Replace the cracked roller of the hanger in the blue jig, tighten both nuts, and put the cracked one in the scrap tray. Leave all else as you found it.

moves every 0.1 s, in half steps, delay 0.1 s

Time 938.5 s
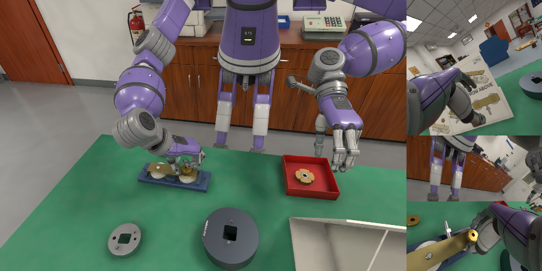C541 R482618354500600500588500548035t514522625i524572626m506571626r490540565e461553409 L564591334493591458498541591067t515494624i524413626m506413625r490460566e636535396

R500500500500504500500
R500500500500506500500t500506500i500493500m500494500
Rt500505500i500493500m500494500
R500500500500504500500t500500499i500493500m500494500
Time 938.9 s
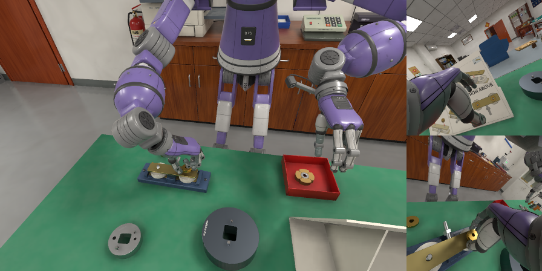C541 R482618354500600500589500546022t515527625i524564626m506564626r490540565e461554410 L564591334493591458498541591067t515494624i524413626m506413625r490460566e636535396

R500500498500506500500t500502499i500496499m500499499
R498500498500510500500t501509498i499495498m500498498
R498500498500520500500t502517496i498493497m500495497r500500497
R498500500500554500500t502520495i498489497m500492497
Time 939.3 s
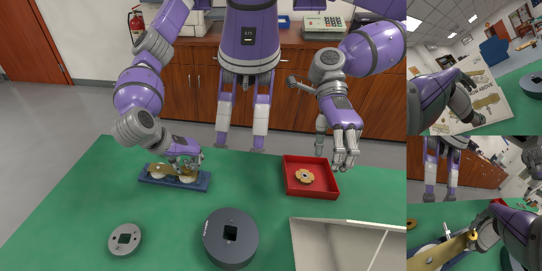C541 R482618354500600500592500538020t514528624i524563626m506563625r490540565e458555412 L564591334493591458498541591067t515494624i524413626m506413625r490460566e637535396

R500502500500592500500i498489496r500500497
R498500500498612500500i498488496r500500497
R500500500498616500500m499492497
R500500500498614498500r500500497e446530590
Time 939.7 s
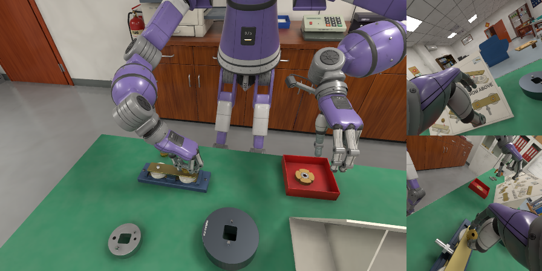C541 R482618354499600501594502467019t514529624i524563626m506563625r490540561e444565430 L564591334493591458498542591067t515494624i524413626m506413625r490460566e637535396

R500500500498610498500e468532578
R500500502498610498500t503518494r500501497
R502500500498608498500
R502500500498610500500
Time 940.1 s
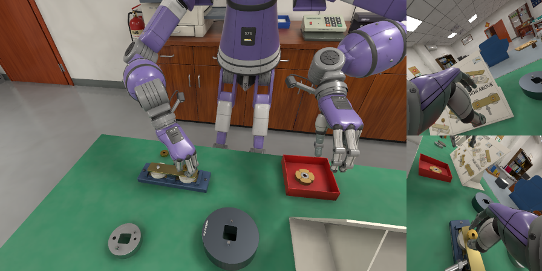C541 R482618354500600501544500410019t514529624i524563626m506562625r490541557e441572443 L564591334493591458498541591067t515494624i524413626m506413625r490460566e637536396

R502500500498614500500t504518495m500493497r500501499
R502500498500616500500
R502500498500616502500
R502500498500616502500r500501499
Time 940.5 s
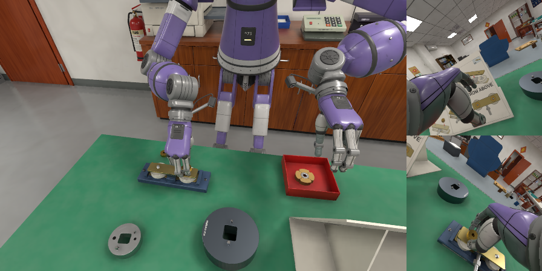C541 R482618354501600500464500407019t514528624i524562626m506562625r490542557e457583444 L564591334493591458498542591067t515494624i524413626m506413625r490460566e637536396

R502498498500616502500
R502498498500616502500
R502498498502616502500
R504498500502584502500t506519495i498490497
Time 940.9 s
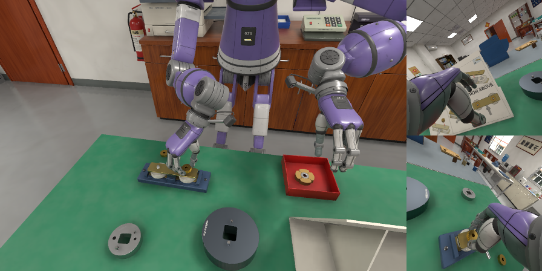C541 R482618354501600499406501465019t513528625i524562626m506562625r490543556e480585433 L564591334493591458498542591067t515494624i524413626m506413625r490460566e637536396

R504498500502538502500
hold
hold
R502498498502494502500t504517495i498490497m500494498
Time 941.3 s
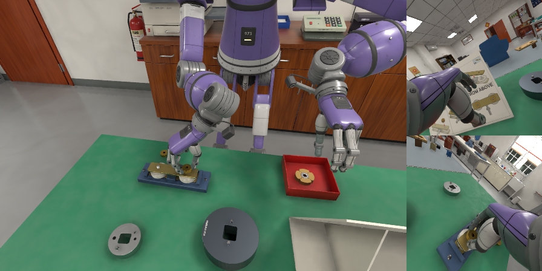C541 R482618354500600499402500481019t515528625i524562626m506562625r490543556e484584430 L564591334493591458498542591067t515494624i524413626m506413625r490460566e637536396

R502500498502490502500t502508498i499496499m500498499
R502500498502484500500t500499500i500500499m500501500
R502500498500472500500i500501500e472502512
R500500498502438500500t500499500i500502500m500502500
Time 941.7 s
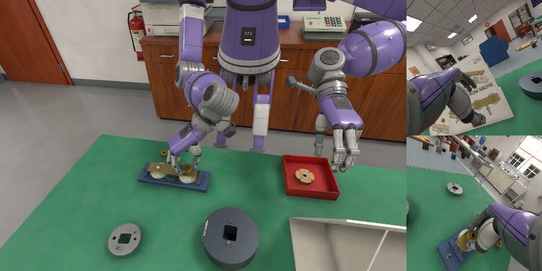C541 R482618354500600499405499470023t515526625i524564626m506563625r490543556e481584432 L564591334493591458498542591067t515494624i524413626m506413625r490460566e637536396

R500502500502406500500t500499500i500502500m500502500
R500502502502390498500t500497500i500504500m500504500
R502502502502384498500t500494500i500508500m500507500r500498504e392486550
R502500502502382500500t500495499i500506500r500497506
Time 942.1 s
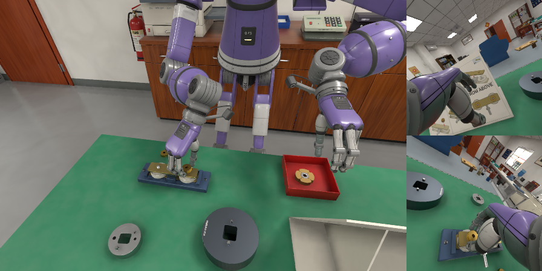C541 R482618354500600500450500414031t515522625i524568626m506568625r490542557e462584442 L564591334493591458498541591067t515494624i524413626m506413625r490460566e637535396

R500502502502384500500t500499499r500498508
R500500500502384498500
R498500500502386496500t500502500r500500504
R496500500500390496500
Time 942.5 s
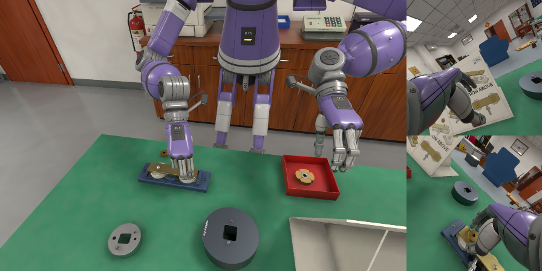C541 R483618354499600501531501405035t515521624i524572626m506571625r490540565e444574444 L564591334493591458498542591067t515494624i524413626m506413625r490460566e637535396

R496500498500394496500
R498498498502394498500
R500498498502392498500
R502498498502390498500
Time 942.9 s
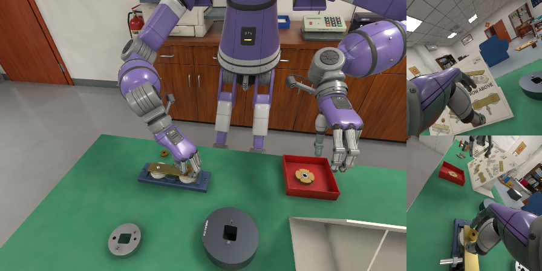C541 R482619354499600500588501453035t515522624i524572626m506571625r490540566e441565434 L564591334493591458498542591067t515494624i524413626m506413625r490460566e636535396

R502498498500386498500
R502498500502384498500
R502498500502382498500
R504496500502414500500e578444418
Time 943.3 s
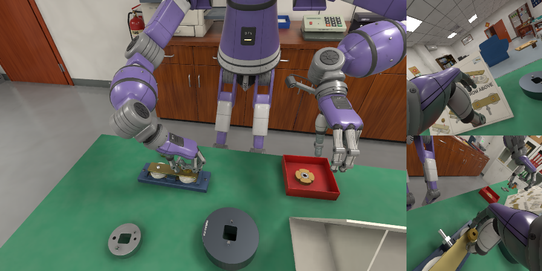C541 R482619354500600499594500533035t515522624i524572626m506571625r490540566e456556413 L564591334493591458498542591067t515494624i524413626m506413625r490460566e636535396

R504494500502462500500
hold
hold
R500500500i500497499m500499500
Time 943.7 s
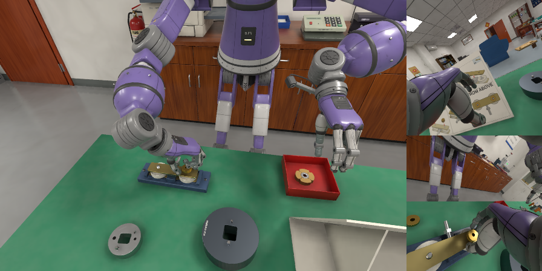C541 R482618354500600500588500548035t515522624i524572626m506571625r490540566e461552409 L564591334493591458498542591067t515494624i524413626m506413625r490460566e636535396

R500500500500504500500t500504500i500493499m500495500
Ri500494500
R500500500500506500500t500504500i500496500m500495500
R500500500t500504500i499500500m500495500
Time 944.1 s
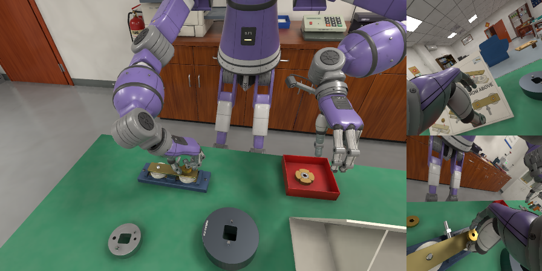C541 R482618354500600500589500546025t515526624i524566626m506566625r490540566e460553409 L564591334493591458498542591067t515494624i524413626m506413625r490460566e637535396

R500500500500506500500m500495500
R500500500500508500500t500504500i500501500m501500500
R500500500500520500500t500501500i500499500m500499499
R500502500500556500500t501507498i500496499m500496498r500501499
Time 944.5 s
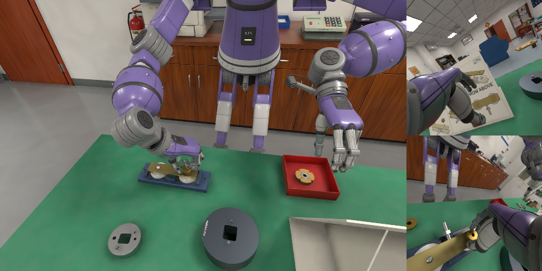C541 R482618354500600500592500539023t515528624i524567625m507565625r490540566e458554411 L564591334493591458498541591067t515494624i524413626m506413625r490460566e637535396

R498502500500592500500t501512496i499493498m499493497r500500497
R498502502500610500500t502516495i499492498m500493497
R500500502498614500500m500493498r500500497e426532598
R500500502498610498500i499492498m500492498r500500497
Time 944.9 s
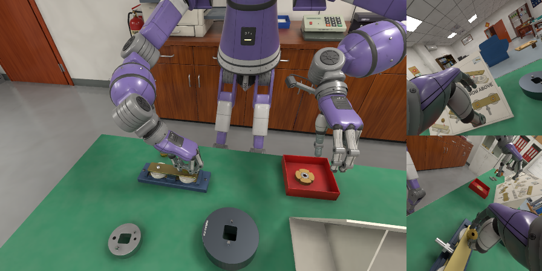C541 R482618354499600501595501468019t514530623i524565625m506563624r490540562e442562429 L564591334493591458498541591067t515494624i524413626m506413625r490460566e637536396

R502500502498606498500e466526576
R502500502498604498500r500500497
R502500502498602500500
R504500500498602500500t504515496r500501497
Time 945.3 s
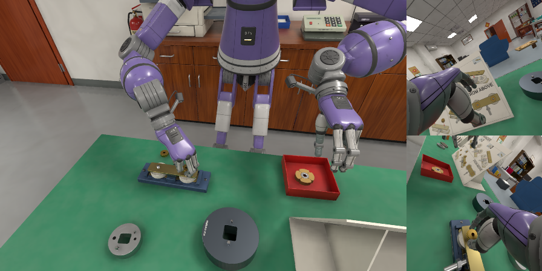C541 R482618354500600501548501412019t514530624i524564625m506562625r490540559e438568442 L564591334493591458498541591067t515494624i524413626m506413625r490460566e637535396

R504500500498610500500
R502500498498616500500
R502500498498616502500r500501499
R502498498498620502500
